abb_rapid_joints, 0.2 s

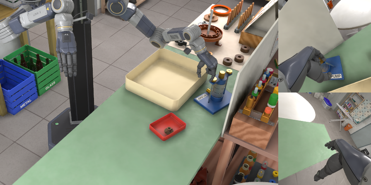R joints 17 99 -61 78 60 -100 52, 573 -56 394, 0 0 -100, 100 0 0, 96, tips 15 -12 123, 21 106 124, 4 106 125, -13 107 122, -28 104 102. L joints 72 53 -42 82 24 -86 21, 467 590 178, 0 0 -100, -68 -73 0, 28, tips 15 -15 124, 16 -73 125, 7 -44 74, -10 -40 66, -22 -39 60. Torso joints 594. Base. Camera 1816 -82 1268, -75 19 -64, 21 98 5
T_ROB_R: MoveAbsJ [17.1,99.5,-61.1,77.6,60.5,-99.9,52.0], vmax, fine, tool0;
T_ROB_R: g_MoveTo 96.0;
T_ROB_R: Set_thumb [15.0,-12.0,123.1];
T_ROB_R: Set_index [21.1,105.6,124.2];
T_ROB_R: Set_middle [4.0,106.3,125.3];
T_ROB_R: Set_ring [-12.5,106.7,121.6];
T_ROB_R: Set_little [-28.1,104.4,102.2];
T_ROB_L: MoveAbsJ [72.4,52.9,-41.9,82.0,23.9,-85.7,21.2], vmax, fine, tool0;
T_ROB_L: g_MoveTo 28.0;
T_ROB_L: Set_thumb [15.5,-15.2,124.4];
T_ROB_L: Set_index [15.8,-72.9,125.4];
T_ROB_L: Set_middle [6.5,-43.7,74.2];
T_ROB_L: Set_ring [-9.9,-40.1,65.9];
T_ROB_L: Set_little [-21.5,-38.6,59.8];
Set_torso [593.7];
Set_base [0.0,0.0,0.0];

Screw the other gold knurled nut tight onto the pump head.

T_ROB_R: MoveAbsJ [17.0,99.5,-61.1,77.4,60.5,-99.8,51.9], vmax, fine, tool0;
T_ROB_L: MoveAbsJ [73.2,52.1,-41.9,83.8,23.8,-86.7,21.1], vmax, fine, tool0;
T_ROB_L: g_MoveTo 26.8;
T_ROB_L: Set_thumb [15.6,-14.6,124.2];
T_ROB_L: Set_index [15.8,-71.9,125.5];
T_ROB_L: Set_middle [6.7,-43.8,73.9];
T_ROB_L: Set_ring [-9.9,-40.1,65.4];
T_ROB_L: Set_little [-21.3,-38.6,59.9];
Set_base [-0.1,0.0,0.0];
